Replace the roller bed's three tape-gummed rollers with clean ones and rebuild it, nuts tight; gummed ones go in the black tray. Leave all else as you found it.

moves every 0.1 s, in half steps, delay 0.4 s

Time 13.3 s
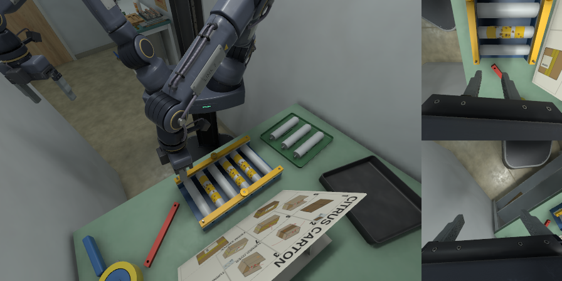C551 R370585370500600500600500498110e392506443 L468623322491600496539500408038e521528375

L548530561500556494500
L540540549500544494500
L525540531500528498500
L512536516500514500500
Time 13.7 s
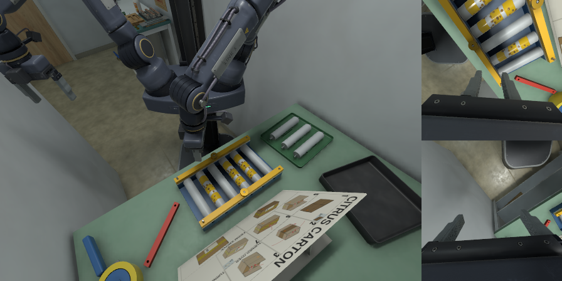C551 R370585370500600500600500498110e391506443 L480624337495600500492500400038e533523382

L506520506
hold
hold
L500498502
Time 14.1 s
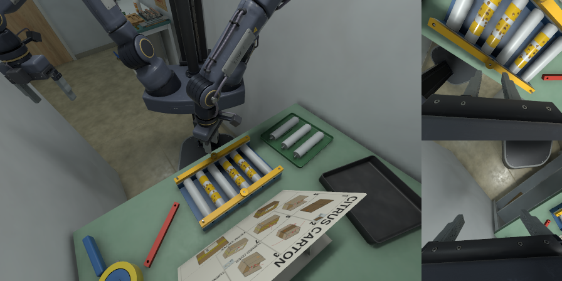C551 R370585370500600500600500498110e391506443 L490633349500600500453500412038e538522383

hold
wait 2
L500500500
hold
hold
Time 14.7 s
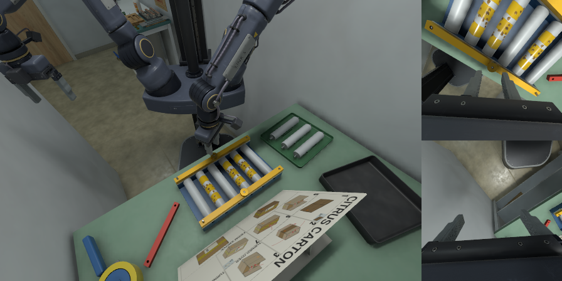C551 R370585370500600500600500498110e391506443 L490635350500600500452500413038e538523382

hold
L502518502
L504538500
L504544500
L502540500498500498500
L502534502
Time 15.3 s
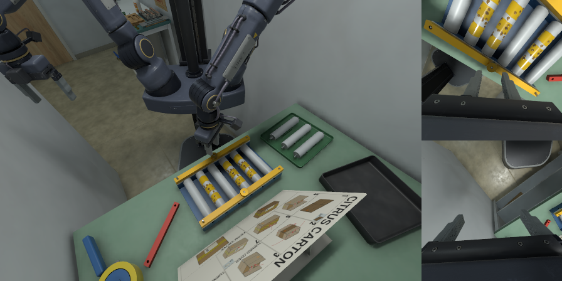C551 R370585370500600500600500498110e391506443 L490635350500600500452500412038e538524382

L502526504
hold
L500502502
hold
